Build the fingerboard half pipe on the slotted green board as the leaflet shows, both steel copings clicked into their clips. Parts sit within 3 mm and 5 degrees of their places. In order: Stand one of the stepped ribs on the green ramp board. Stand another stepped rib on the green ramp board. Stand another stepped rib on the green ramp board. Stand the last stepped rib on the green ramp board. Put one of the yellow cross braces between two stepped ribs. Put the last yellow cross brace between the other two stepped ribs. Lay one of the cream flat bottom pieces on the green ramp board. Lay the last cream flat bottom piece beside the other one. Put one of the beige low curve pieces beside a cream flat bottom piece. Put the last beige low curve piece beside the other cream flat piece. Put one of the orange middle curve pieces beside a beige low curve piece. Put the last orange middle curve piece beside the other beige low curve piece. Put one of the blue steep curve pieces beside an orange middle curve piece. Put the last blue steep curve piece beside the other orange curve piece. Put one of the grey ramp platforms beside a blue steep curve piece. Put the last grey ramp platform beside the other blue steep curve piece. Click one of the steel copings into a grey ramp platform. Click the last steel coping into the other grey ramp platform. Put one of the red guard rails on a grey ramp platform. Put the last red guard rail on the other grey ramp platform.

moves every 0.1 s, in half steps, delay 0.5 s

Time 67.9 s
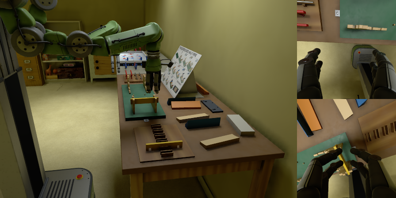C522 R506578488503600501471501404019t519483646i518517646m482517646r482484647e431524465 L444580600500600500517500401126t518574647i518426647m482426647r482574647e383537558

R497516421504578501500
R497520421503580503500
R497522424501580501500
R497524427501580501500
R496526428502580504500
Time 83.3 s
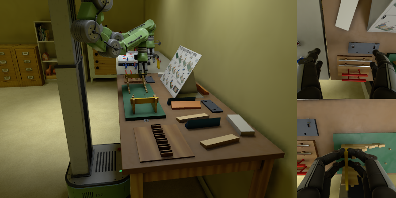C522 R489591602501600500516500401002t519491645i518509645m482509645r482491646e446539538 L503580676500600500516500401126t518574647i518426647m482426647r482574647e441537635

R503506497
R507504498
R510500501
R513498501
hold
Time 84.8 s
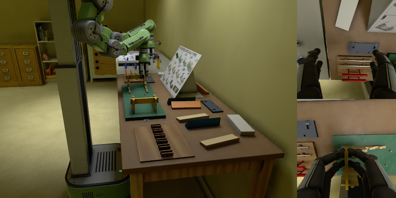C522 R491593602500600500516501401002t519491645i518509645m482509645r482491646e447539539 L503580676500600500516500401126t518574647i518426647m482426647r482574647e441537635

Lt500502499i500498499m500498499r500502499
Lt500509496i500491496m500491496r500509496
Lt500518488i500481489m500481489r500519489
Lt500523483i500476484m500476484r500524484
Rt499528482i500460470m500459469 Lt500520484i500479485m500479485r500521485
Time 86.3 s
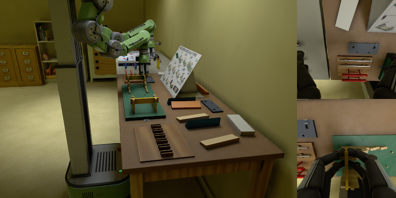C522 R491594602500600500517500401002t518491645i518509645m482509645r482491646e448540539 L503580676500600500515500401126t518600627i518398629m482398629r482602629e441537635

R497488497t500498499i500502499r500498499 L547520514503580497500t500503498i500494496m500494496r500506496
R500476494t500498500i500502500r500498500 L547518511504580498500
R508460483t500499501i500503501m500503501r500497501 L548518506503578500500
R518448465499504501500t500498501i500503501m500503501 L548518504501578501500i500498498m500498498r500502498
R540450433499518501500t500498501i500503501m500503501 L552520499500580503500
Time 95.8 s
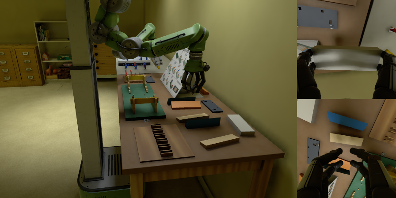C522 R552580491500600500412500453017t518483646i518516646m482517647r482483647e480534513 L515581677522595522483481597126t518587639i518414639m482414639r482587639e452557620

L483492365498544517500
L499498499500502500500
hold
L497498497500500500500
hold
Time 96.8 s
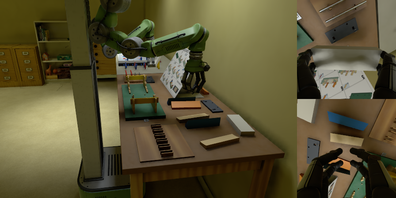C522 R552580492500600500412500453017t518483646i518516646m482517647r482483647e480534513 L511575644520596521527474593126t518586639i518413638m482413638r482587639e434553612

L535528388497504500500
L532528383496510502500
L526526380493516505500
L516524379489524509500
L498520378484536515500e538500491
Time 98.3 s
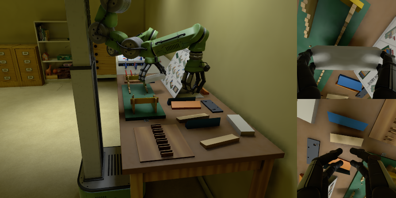C522 R552580491500600500412500453017t518483646i518516646m482517647r482483647e480534513 L503589574505600500585496553126t518586639i518413638m482413638r482587639e443551618

L495524487
L499510501
L497502503
hold
hold
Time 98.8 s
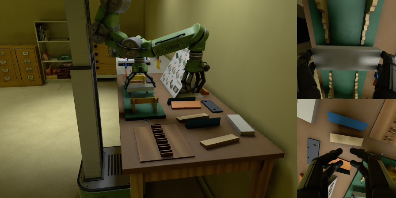C522 R552580491500600500412500453017t518483646i518516646m482517647r482483647e480534513 L486600556500600501599499516126t518586639i518413638m482413638r482587639e445554619

hold
hold
hold
hold
hold
L496498504
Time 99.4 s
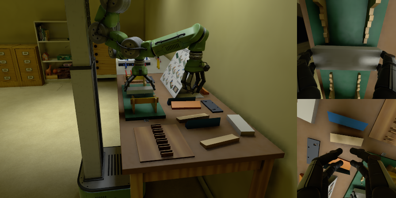C522 R552580491500600500412500453017t518483646i518516646m482517647r482483647e480534513 L486602555500600500599500515126t518586639i518413638m482413638r482587639e445555618

L493498505499500499500
L494508503
L496516502
L497516500
L499512501
L499506501
L497502503
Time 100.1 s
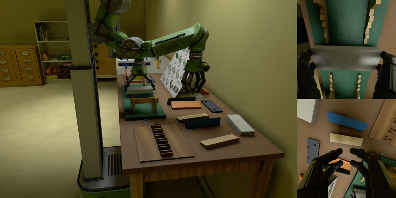C522 R552580491500600500412500453017t518483646i518516646m482517647r482483647e480534513 L486602556500600499599500515126t518586639i518413638m482413638r482587639e444555619

L496500504
L497500506
L497504503
L499506501
L499508501
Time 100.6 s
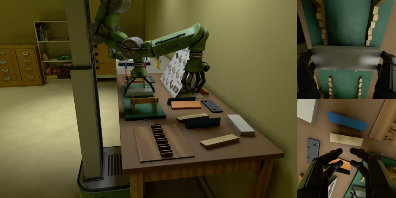C522 R552580491500600500412500453017t518483646i518516646m482517647r482483647e480534513 L486606556500600499599500515126t518586639i518413638m482413638r482587639e444556620

L499510501
hold
hold
L499500501
hold
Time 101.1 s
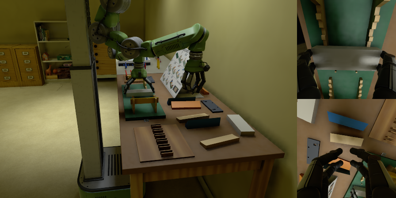C522 R552580491500600500412500453017t518483646i518516646m482517647r482483647e480534513 L485607556500600499599500515126t518586639i518413638m482413638r482587639e443556620

Rt500499500i500501500m500501500r500499500
Rt500487503i500514503m500513503r500487503
Rt500458503i500542503m500542503r500458503
Rt500438494i500565493m500569491r500432491
Rt500434481i500572480m500571480r500429480
Rt500454479i500551478m500550478r500450478
Rt500475484
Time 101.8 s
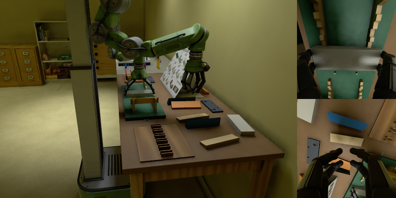C522 R552580491500600500412500453017t518483646i518516646m482517647r482483647e480534513 L485608556500600499599500515126t518586639i518413638m482413638r482586639e443557620

Rt500492493
Rt500495495
Rt500499498 Li500512506m500512506r500489505
R500498503500502500500t500502501i500497502m500497502r500503502 Lt500494503i500509504m500509505r500492504
R509502511500516500500i500496503r500503503 Lt500498501i500503502m500503502r500497502
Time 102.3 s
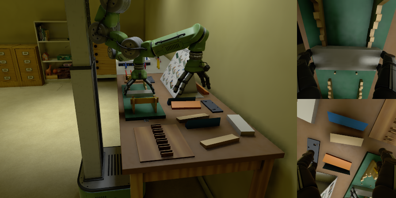C522 R552580491500600500412500453126t518408635i518593636m482594635r482407635e480534513 L485608556500600499599500515126t518586639i518413638m482413638r482586639e443557620

R521508519500530500500t500511507i500483511m500484511r500516511 Lt500501500i500499500m500500499r500501500
R535516533500546497500t500503503i500497502m500497502r500504502 Lt500501499i500499499m500499499r500501499
R546524545501558496500t500508505i500487507m500489507r500512507 Lt500502498i500498498m500498498r500502498
R549526550500564494500t500498499i500506496m500504496r500495496 L497498500t500502498i500498498m500497498r500502498
R545524552501566493500 L497496500t500506495i500494496m500494496r500507495
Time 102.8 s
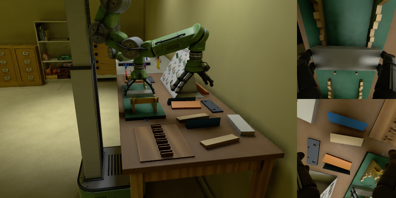C522 R552580491500600500412500453126t518399628i518601630m482602629r482398629e480534512 L485608556500600499599500515126t518586639i518413638m482413638r482587639e443557620

R539522549503566494500 L499490501t500507495i500493496m500493496r500507495
R535518548504568496500t500498499 L499478501r500506496
R532516548504570496500i500501499 L500450503
R530518550503574497500 L507426510500496500500t500501499e505482491
R529518551503574500500 L527412530499484499500
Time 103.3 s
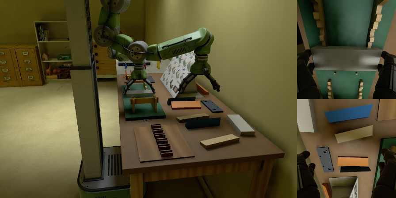C522 R562586501501600500400501496126t518408634i518589637m482591637r482410637e487540514 L485608556500600499599500515126t518589637i518410637m482410636r482589637e443557620

R528518553503574503500 L546412556500470497500
R529520554504574504500e519504509 L559426581500464497500e482448508
R531522555503570503500 L565448598500462494500
R532522551502566504500 L564468608500462492500
R529524546502560504500 L561480614500462492500
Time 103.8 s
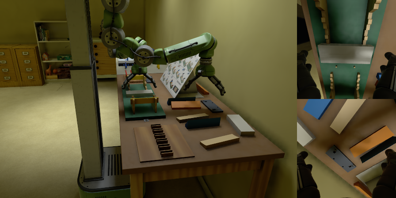C522 R572591512504600500414504552126t518404631i518597633m482596633r482403633e494545517 L486600557500600499599500516126t518596632i518404633m482404632r482595633e444554620

R521518530501546501500 L557490618500462492500
R512512516500532500500 L552498621500462492500
R502506507500518497500 L546502621501462490500
R499500501 L541506624501462490500
L534512626501460490500e516526482
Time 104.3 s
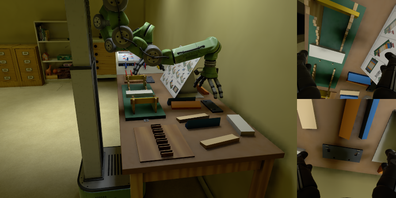C522 R581598528500600500471500596126t518404631i518597632m482596633r482403632e505545522 L502581579505600497589497546126t518596632i518404633m482404632r482596633e439545621

Re503506500 L528516626501460490500e522528488
L521518628500458492500
L514518630498456490500
L501520632498454493500
L490522632498452493500
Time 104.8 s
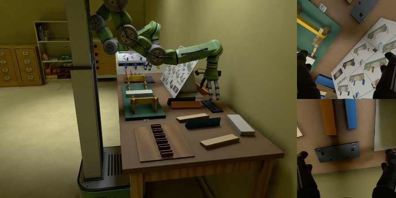C522 R585601533500600500498500600126t518404631i518597632m482596633r482403632e508545524 L516580611513599498567493574126t518596632i518404633m482404632r482596633e437548616

L473520627498448496500
L456518622499444499500
L434514608499442501500
L412506590499440504500
L389496564499438504500
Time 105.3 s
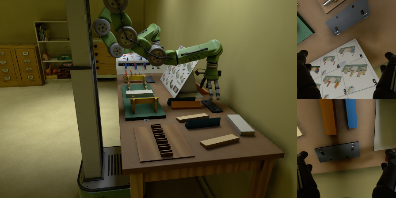C522 R585601533500600500497500600126t518404631i518597632m482596633r482403632e508545524 L521585645520598501533492594126t518596632i518404633m482404632r482596633e444553615

Re503498500 L378488538500442506500e479498470
L373480511502446507500e473494453
L372476491502450507500e475488442
L380472474502456504500e480486433
L395472466502460504500
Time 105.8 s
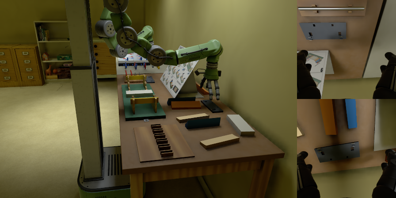C522 R585601533500600500497500600126t518404631i518597632m482596633r482403632e508545524 L508589676518598508482496598126t518596632i518404633m482404632r482596633e448554617

L422478469502466504500
L448486477502472504500
L473494488501484501500
L490498496
hold
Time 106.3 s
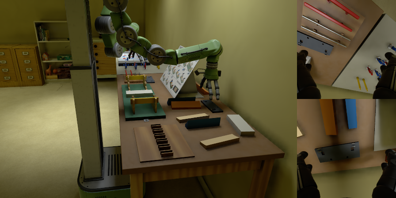C522 R585601533500600500497500600126t518404631i518597632m482596633r482403632e508545524 L475584678509599514439494579126t518596632i518404633m482404632r482596633e442551604

hold
hold
hold
L496500499
hold
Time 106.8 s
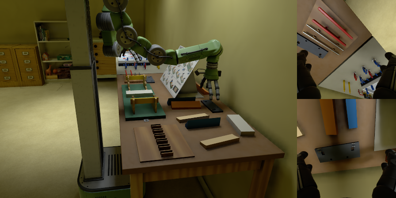C522 R585601533500600500497500600126t518404631i518597632m482596633r482403632e508545524 L463580673505598517424492565126t518596632i518404633m482404632r482596633e441548594

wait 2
B500497500
B501490500
B503479500
R500500494501500501500 B505468500
B506458500
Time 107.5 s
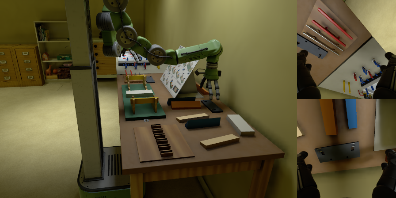C522 R585601533500600500497500600126t518404631i518597632m482596633r482403632e508545524 L463580673505598517425492565126t518596632i518404633m482404632r482596633e441548594

B507450499
L500498494 B508444499
B508441500
B508440500
B508441499
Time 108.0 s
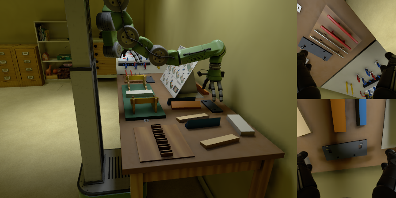C522 R587600524500600500497500600126t518404631i518597632m482596633r482403632e511544516 L465581664505599517425493565126t518596632i518404633m482404632r482596633e443548586

B508444499
B507448500
B506455500
B505464500
B504474500
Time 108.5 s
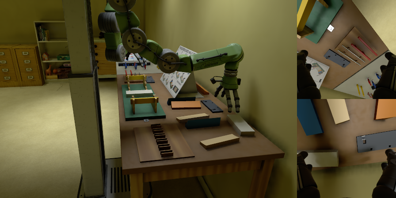C522 R596601492500600500497500600126t518404631i518597632m482596633r482403632e519544486 L475580633505598517425492565126t518596632i518404633m482404632r482596633e452548557

B502485500
hold
hold
hold
hold
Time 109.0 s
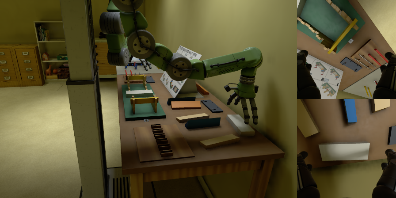C522 R604601468499600501498499600126t518404631i518597632m482596633r482403632e527544461 L482580608505598518425492565126t518596632i518404633m482404632r482596633e459548532

hold
hold
hold
hold
hold
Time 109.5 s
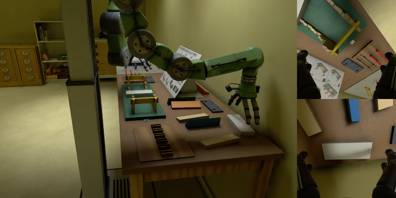C522 R604601467500600500497500600126t518404631i518597632m482596633r482403632e528544457 L482581608505598517425492565126t518596632i518404633m482404632r482596633e461548528

R497502506
R497508506
R497510506
R497508503
R499504501
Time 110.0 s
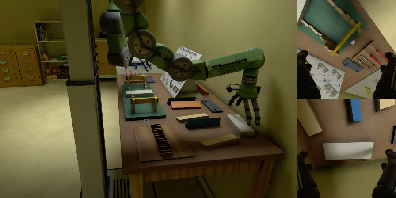C522 R604601466499600500498500600126t518404631i518597632m482596633r482403632e528544457 L483580607505598517425492565126t518596632i518404633m482404632r482596633e460548528

hold
hold
hold
R499510499499498499500
R499524499
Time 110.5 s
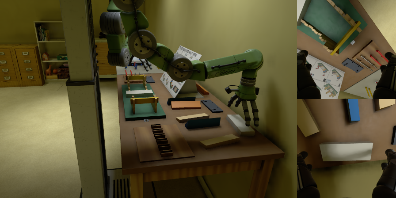C522 R604603467499600500497500600126t518404631i518597632m482596633r482403632e528545458 L483580607505598517425492565126t518596632i518404633m482404632r482596633e460548528

R499532499
R499532499
R497528500
R497520500
R499512499
R499506499
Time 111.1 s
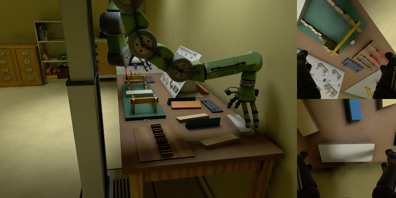C522 R604606467500600500497500600126t518404631i518597632m482596633r482403632e528546458 L482580607505598517425492565126t518596632i518404633m482404632r482596633e460548528

hold
R497500500
hold
hold
Rt500507505i500494503m500494504r500505503
